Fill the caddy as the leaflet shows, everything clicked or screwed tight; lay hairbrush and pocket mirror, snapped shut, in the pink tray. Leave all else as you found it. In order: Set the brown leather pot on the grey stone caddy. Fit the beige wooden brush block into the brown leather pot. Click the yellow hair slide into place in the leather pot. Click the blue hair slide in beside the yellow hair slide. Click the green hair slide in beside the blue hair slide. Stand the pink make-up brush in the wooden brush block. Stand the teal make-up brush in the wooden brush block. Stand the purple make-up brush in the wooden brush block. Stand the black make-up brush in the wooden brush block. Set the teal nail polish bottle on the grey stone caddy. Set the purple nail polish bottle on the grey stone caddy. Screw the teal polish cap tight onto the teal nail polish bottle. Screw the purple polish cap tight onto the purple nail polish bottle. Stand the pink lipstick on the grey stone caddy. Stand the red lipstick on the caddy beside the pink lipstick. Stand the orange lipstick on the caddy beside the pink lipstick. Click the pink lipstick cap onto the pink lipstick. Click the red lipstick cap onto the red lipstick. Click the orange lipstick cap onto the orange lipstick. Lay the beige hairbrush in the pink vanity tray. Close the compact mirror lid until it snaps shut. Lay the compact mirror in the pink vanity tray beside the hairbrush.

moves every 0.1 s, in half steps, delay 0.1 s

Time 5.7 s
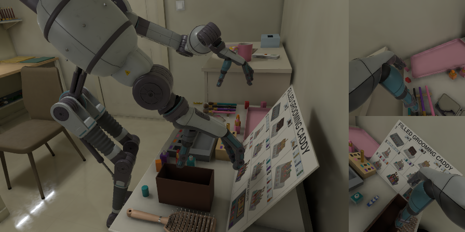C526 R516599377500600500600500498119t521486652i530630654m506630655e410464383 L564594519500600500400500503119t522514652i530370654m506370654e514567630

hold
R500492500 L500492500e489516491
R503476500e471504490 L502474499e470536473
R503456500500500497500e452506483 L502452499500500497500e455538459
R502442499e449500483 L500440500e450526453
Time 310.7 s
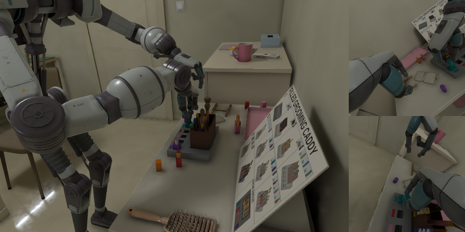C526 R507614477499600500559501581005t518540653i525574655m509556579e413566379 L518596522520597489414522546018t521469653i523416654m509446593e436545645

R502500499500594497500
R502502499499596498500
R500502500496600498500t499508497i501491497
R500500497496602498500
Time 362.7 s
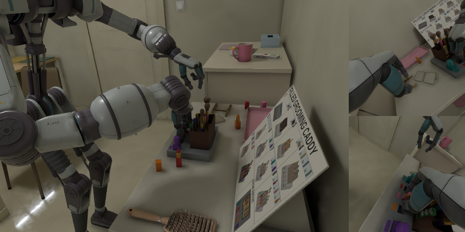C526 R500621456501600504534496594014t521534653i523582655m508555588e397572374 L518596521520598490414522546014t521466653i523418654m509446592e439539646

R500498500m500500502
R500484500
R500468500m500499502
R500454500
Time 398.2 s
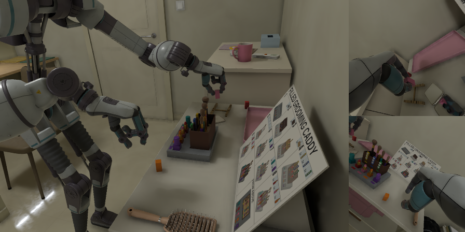C526 R463595403522597497597478487013t522534654i523582654m509554593e322567361 L539598505523594525403524498006t521462653i525427655m509445579e460571598

L403502435501510504500e490528464
L406500433501510502500e492528457
L408502429501510502500e493530451
L412502427501510502500e492528447
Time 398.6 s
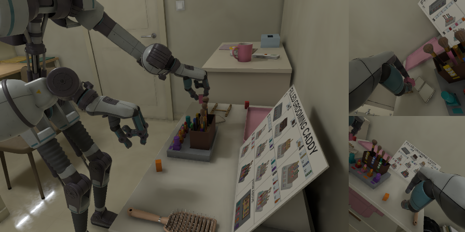C526 R463595403522597496597477487013t522534654i523582654m509554593e322567361 L519598492524594523403524505006t521462653i525427655m509445579e458577592

L420502424500512503500e495528441
L429502419500514503500e498526436
L447500416500514503500e504520431
L470498415500512503500t503487497i501510497e509510430
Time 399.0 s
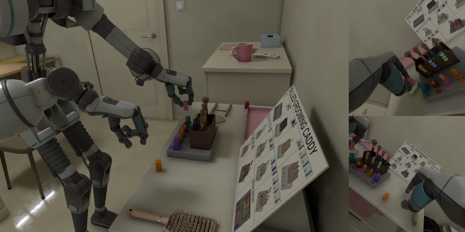C526 R463595403522597496597478487013t522534654i523582654m509554593e322567361 L503598476525594521404523513006t521462653i525427655m509445579e457582580

L492502420498512501500e512504437
L505506428500512500500
L506514448500510500500
L505524469
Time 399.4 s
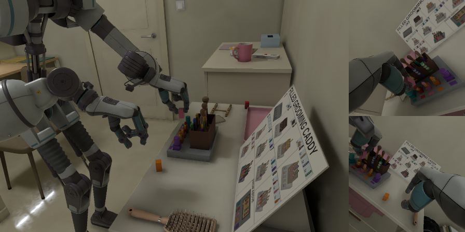C526 R463595403522597496597478487013t522534654i523582654m509554593e322567361 L499599460526594520405522522005t522461653i524426655m509445579e459584566

L502526487
L500518497
hold
hold
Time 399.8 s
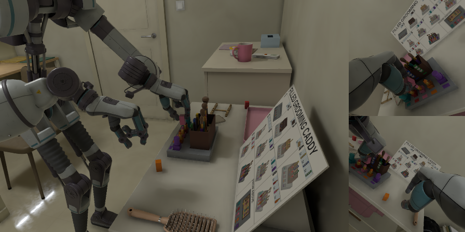C526 R463595403522597496597477487013t522534654i523582654m509554593e322567361 L500603455527594519405522524005t522461653i524426655m509445579e458585564

hold
L500504500501504504500
L502508499506506508500
L503508500506506508500
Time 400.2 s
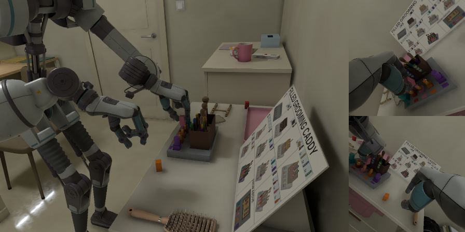C526 R463595403522597497597477487013t522534654i523582654m509554593e322567361 L500603455526595519405520525005t522461653i524426655m509445579e458585564

L502508499505504506500
L500508500504502505500
L500508500
L500506500
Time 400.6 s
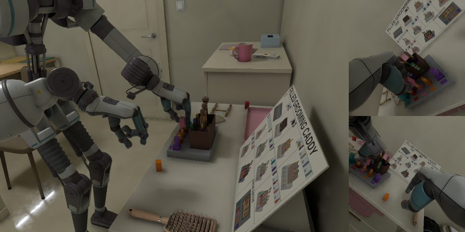C526 R463595403522597497597477487013t522534654i523582654m509554593e322567361 L500605455522595522405516528005t522461653i524426655m509445579e459585564

L500508500
L500508500
L500508500
L500508500e501496504
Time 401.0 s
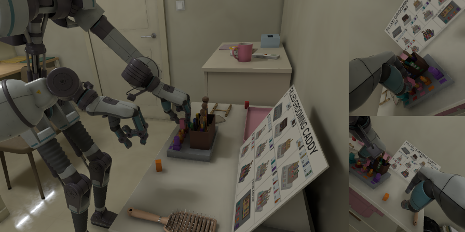C526 R463595403522597497597477487013t522534654i523582654m509554593e322567361 L500607455522595522405516528005t522461653i524426655m509445579e458585564

L500510500
L501508502
L498510501
L500508500
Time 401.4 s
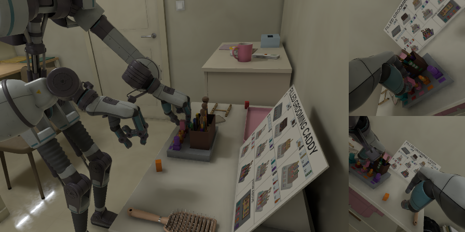C526 R463595403522597497597477487013t522534654i523582654m509554593e322567361 L500609455522595522405516528005t522461653i524426655m509445579e458585564

L499508498
hold
Lt501488496
hold
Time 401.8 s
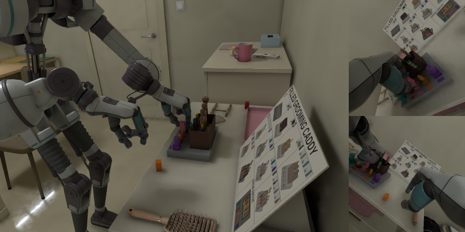C526 R463595403522597497597477487013t522534654i523582654m509554593e322567361 L500610455522595522405516528005t522461653i524426655m509445579e457585564

hold
L501506502t501483495i502515495
L500512500t502482495
L500516500i503516495
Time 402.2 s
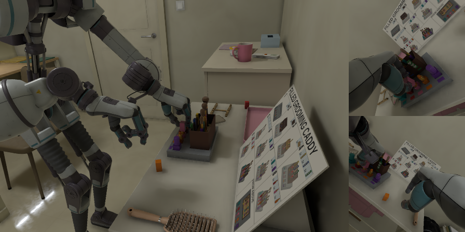C526 R463595403522597497596477487013t522534654i523582654m509554593e322567361 L500610455522595522405516528005t522461653i524426655m509445579e457585565

L500516500
L500516500
L500514500
L500514500
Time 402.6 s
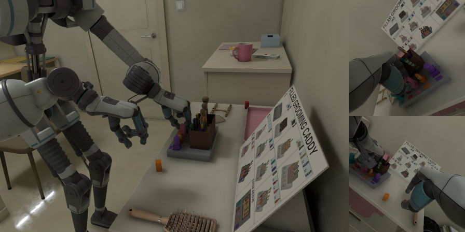C526 R463595403522597497596477487013t522534654i523582654m509554593e322567361 L500613455522595522405516528005t521461653i525426655m509445579e456586565

L501518502
L501520502
L501522502
Lt503485496i503518494
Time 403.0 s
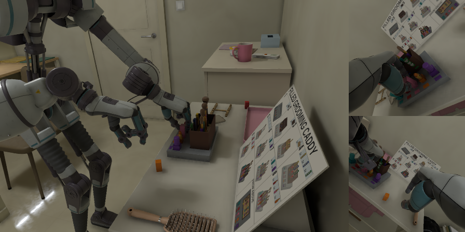C526 R463595403522597496596477487013t522534654i523582654m509554593e322567361 L500614455523595522405516528004t520459652i524426655m509445579e456586565

hold
hold
hold
L501512502t504481494i502520493
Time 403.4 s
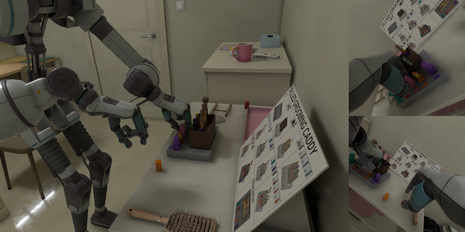C526 R463595403522597497597477487013t522534654i523582654m509554593e322567361 L500616455522595522405516528004t519460653i526427655m509445579e455587565

L501518502t504477493i502523491e501500504
L501518502
Lt506477493
Lt506478493i505524491
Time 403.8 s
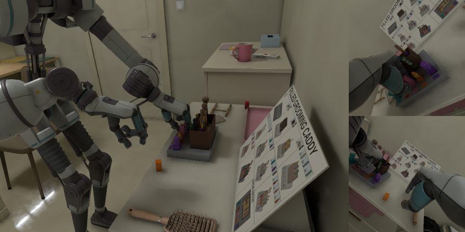C526 R463595403522597497596477487013t522534654i523582654m509554593e322567361 L500617455523595522405516528003t518460652i524426655m509445579e456587565

hold
Lt504483495i502518493
L503508500t500495499i498507498
L503502500t499501500i498500500
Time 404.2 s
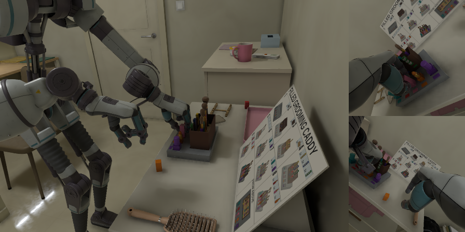C526 R463595403522597496596477487013t522534654i523582654m509554593e322567361 L499617455522595522405516528003t518459652i525426655m509445579e455587565

L504500502i499500500
Lt501501500
Lt501501500i499499499
Lt501503500i500497499
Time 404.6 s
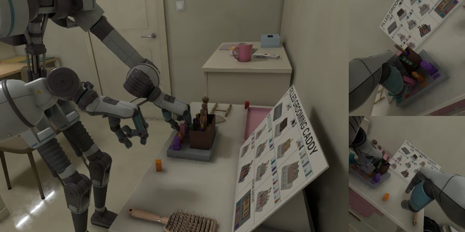C526 R464595403522597497596477487013t522534654i523582654m509554593e322567361 L500617455522595522405515528007t517462652i524424655m509445579e456587565

Lt502505500i499493499m500501503
L500498500t503505501i499494500m500500505
L500488500t503502501m500503507
L500474500t502499501m500500508
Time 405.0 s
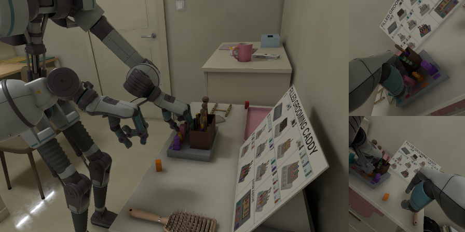C526 R464595403522597497596477487013t522534654i523582654m509554593e322567361 L500616455522595522405516528015t520467653i523418654m509445583e456587566

L500462500m500500506
L500458500m500498504
L500462500m500500503e516488494
L500468500i500500501m500500503
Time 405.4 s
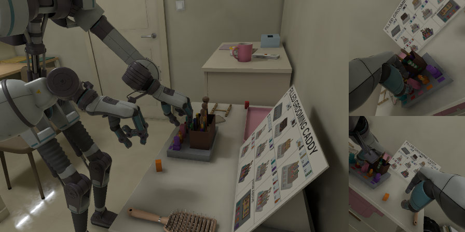C526 R463595403522597497596477487013t522534654i523582654m509554593e322567361 L500608455523595522405516528013t521466654i523418655m509446590e457586565

L500480500
L500490500i500501500
hold
hold
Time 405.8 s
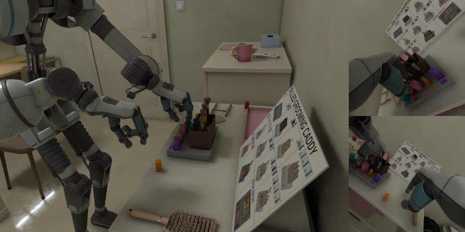C526 R463595403522597497597477487013t522534654i523582654m509554593e322567361 L500605455522595522405516528013t521466654i523418655m509446592e459584564

hold
hold
hold
hold
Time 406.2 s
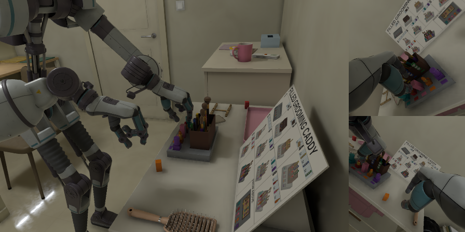C526 R463595403522597497596477487013t522534654i523582654m509554593e322567361 L500605455522595522405516528013t521466654i523418655m509446592e459584564

hold
L492500522t500502500i500498500
L488500547500498500500t500505500i499495500
L488502576e487496574
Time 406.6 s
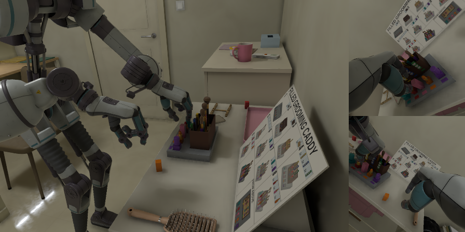C526 R464595403522597497596477487013t522534654i523582654m509554593e322567361 L499605458522595522405516528014t521467654i523417655m509446592e459584565

L498500591499496498500e487488590
L516502599e487480600
L533500601500496500500e489474598
L550502596500496503500e492466593
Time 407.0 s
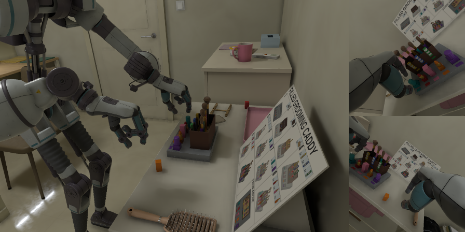C526 R463595403522597497596477487013t522534654i523582654m509554593e322567361 L500605477523595522405517526020t521470654i522414655m509446592e456582582

L561500590500494500500e494462586
L571500584e497458576
L574502579500496500500e498460569
L582502575e500460562
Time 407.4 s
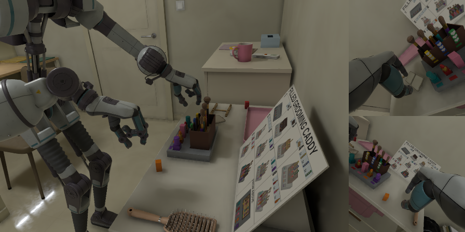C526 R463595403522597497596477487013t522534654i523582654m509554593e322567361 L513605495522595523404516523020t521471654i522414655m509446592e455574600

L584502571e501462554
L588502567499496498500e502462546
L590504563e504466536
L592506559e506470529
